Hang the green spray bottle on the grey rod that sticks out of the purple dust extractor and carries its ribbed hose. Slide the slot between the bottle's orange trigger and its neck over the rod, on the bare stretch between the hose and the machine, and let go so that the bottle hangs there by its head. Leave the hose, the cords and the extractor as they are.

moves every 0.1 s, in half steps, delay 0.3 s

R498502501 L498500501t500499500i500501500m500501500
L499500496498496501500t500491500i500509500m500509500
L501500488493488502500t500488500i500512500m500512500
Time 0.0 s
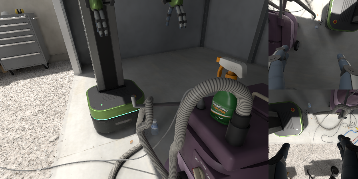C528 R459523446500600500535500406126t500425646i512574647m488574647e412438492 L554527477500600500465500594126t500575645i512426647m488426647e515437526

L502500476488480505500t500489500i500511500m500511500
R498500499 L505500466483472508500t500489500i500511500m500511500
L505500458479466509500t500489500i500511500m500511500
L506500456477462508500t500489500i500511500m500511500
R498502501 L506500454477462510500t500489500i500511500m500511500
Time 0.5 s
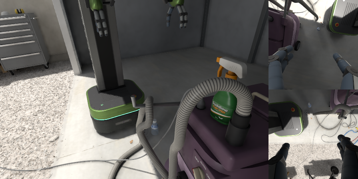C528 R458523446500600500535500406126t500425646i512574647m488574647e412438492 L554527474498600495458503591107t500563646i512439647m488439647e516437526

L506498454477462510500t500489500i500511500m500511500
L506498454477462510500t500489500i500511500m500511500
L506500456477462510500t500489500i500511500m500511500
L506500456477462510500t500490498i500508499m500508499
L506500456477462508500t500497500i500503500m500503500
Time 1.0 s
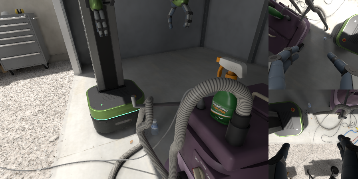C528 R458523446500600500535500406126t500425646i512574647m488574647e412438492 L556527463495597477433513573074t500546646i512455647m488455647e520436524

L504500455477462508500t500490498i500508499m500508499
L504500455477462510500t500501500i500501500m500501500
L504500455477462510500t500501500
L506500454477462510500
L504500454477462510500
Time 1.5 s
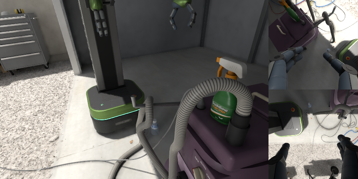C528 R458523446500600500535500406126t500425646i512574647m488574647e412438492 L558526452497591459414519548050t500534645i512466646m488466646e521435525

L504500454477462510500i500499500m500499500
L504500455477462508500
L504500455477462508500
L504500455477462510500
L504502455477462510500
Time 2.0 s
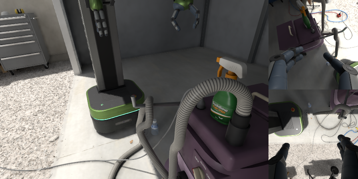C528 R458523446500600500535500406126t500425646i512574647m488574647e412438492 L560526441505583444403517517054t500536645i512465646m488465646e522435525

L504500454477462510500
L502500453477462508500
L502500455479464509500
L502500461479468507500
L503500468484474506500
